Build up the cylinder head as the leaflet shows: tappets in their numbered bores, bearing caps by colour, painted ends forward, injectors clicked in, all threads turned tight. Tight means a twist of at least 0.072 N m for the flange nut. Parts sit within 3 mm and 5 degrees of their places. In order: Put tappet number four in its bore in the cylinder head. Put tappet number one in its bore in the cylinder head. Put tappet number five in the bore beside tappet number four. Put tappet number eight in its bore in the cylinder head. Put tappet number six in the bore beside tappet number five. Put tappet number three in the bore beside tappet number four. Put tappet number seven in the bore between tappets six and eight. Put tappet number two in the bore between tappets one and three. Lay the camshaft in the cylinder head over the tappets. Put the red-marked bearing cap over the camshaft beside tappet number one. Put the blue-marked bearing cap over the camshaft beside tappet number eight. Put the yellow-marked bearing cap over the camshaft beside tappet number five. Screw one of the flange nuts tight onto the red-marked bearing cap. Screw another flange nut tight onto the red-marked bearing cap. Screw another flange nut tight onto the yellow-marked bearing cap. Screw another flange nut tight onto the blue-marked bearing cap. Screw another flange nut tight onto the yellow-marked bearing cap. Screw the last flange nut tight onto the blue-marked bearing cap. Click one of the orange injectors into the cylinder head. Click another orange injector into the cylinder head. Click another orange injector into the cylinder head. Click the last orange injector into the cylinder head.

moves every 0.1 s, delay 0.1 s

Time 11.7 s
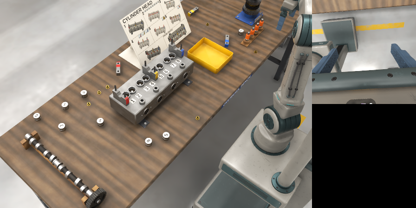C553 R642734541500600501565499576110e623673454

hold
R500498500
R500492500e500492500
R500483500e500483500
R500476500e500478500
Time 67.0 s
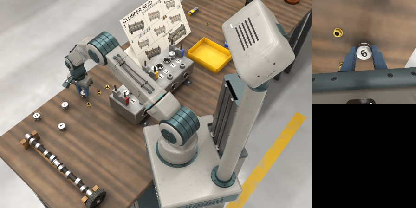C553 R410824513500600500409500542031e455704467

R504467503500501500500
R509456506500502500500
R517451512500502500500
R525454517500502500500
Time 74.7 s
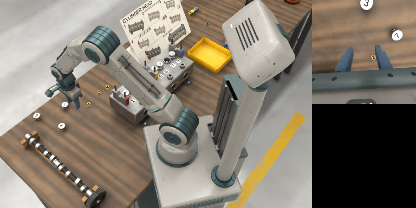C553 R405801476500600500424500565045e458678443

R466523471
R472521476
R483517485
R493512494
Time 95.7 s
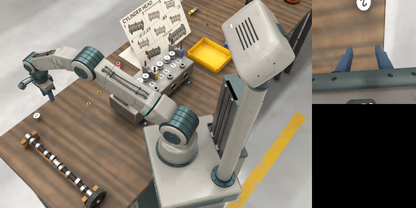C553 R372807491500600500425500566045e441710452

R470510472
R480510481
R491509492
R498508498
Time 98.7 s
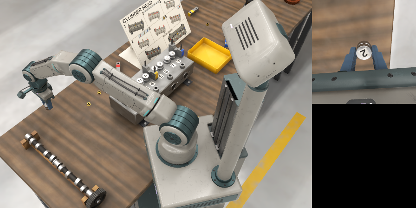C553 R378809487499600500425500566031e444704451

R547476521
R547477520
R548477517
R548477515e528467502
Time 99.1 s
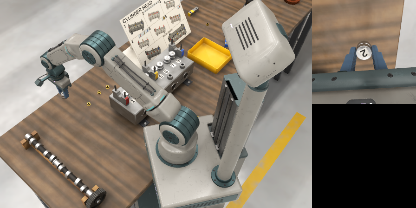C553 R395801495500600500425500566031e453692454

R549478513e529469500
R550479511e531471500
R552480510e533472499
R552480507e533472497
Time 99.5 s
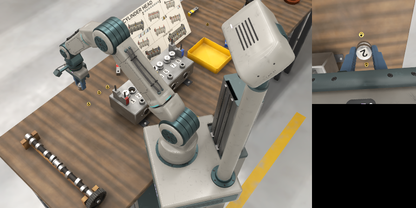C553 R416792500500600500425500566031e465678454

R552481504e533473495
R552482502e533475493
R553484499e533477491
R554486497e532479490
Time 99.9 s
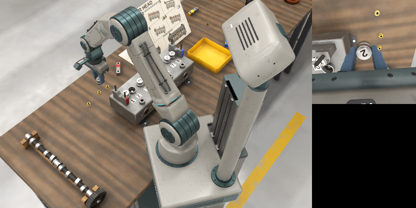C553 R439784501500600500425500566031e480667452

R555490495e531481489
R554493495e529484489
R551501494499500500500
R545509494
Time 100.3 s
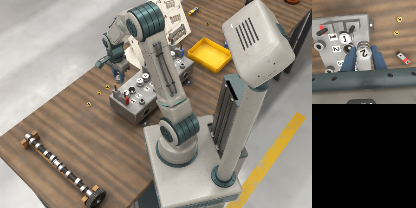C553 R462780499500600500425500566031e493659448

R531516495
R515519498
R505518499
R501513500
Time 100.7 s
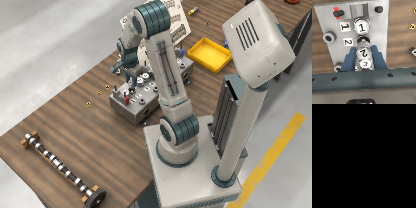C553 R473788497500600500425500566031e497659450

R500506500
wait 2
R500500500
hold
R499502499
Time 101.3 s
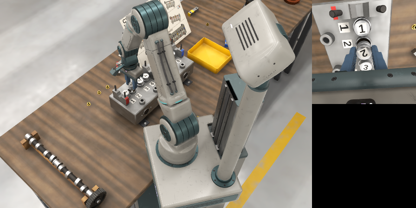C553 R473790497500600500425500566031e496660451

R499504499
R499505499
R499505499
R500505499
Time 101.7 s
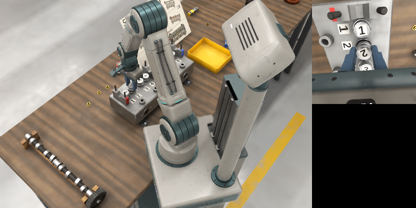C553 R472792497500600500425500566031e495661453

R500506500
R500506500
R500506500
R500505500
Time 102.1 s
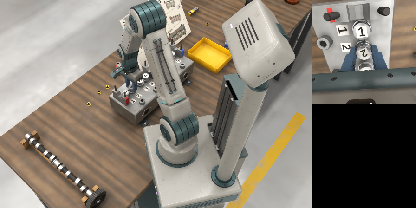C553 R473794497500600500425500566031e494662454

R500506500
R500504500
R500500500
hold
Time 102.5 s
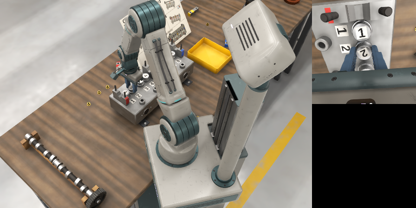C553 R473795497500600500425500566031e494662455

hold
hold
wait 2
R500500500500500500511
hold
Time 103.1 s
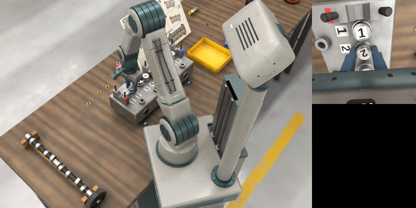C553 R473795497500600500425500566041e494662455

hold
R500494500
R499486499
R498471496500504499500
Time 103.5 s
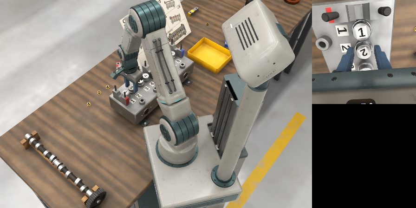C553 R473794497500600500425500566042e494662455

R496459491499508498503
R490457480497514497500
R483464468496518496507
R476476459495521496500
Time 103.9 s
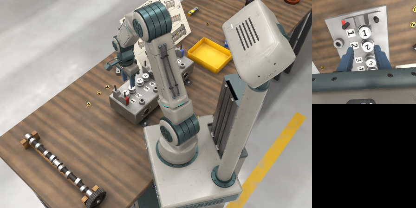C553 R468776489503600496438505578042e498654439

R473487453495522496510
R472497451494522497500
R472504450494521497500
R472509451494521498500
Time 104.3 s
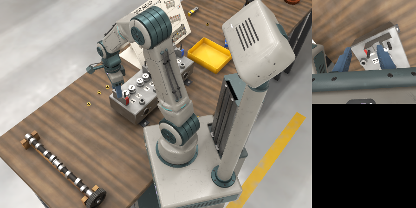C553 R456774469505599487466514593052e496653432

R472511451494520499500
R472514452494520499500
R472516452494520499500
R471518453494519500500
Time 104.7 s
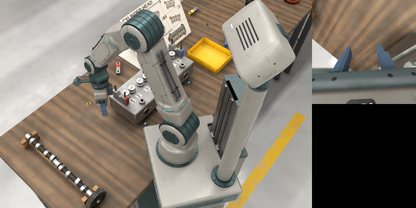C553 R446779451502598478491522597052e491654430

R471519453494519501500
R472520454495519501500
R472521454495519501500
R472522455494519502500
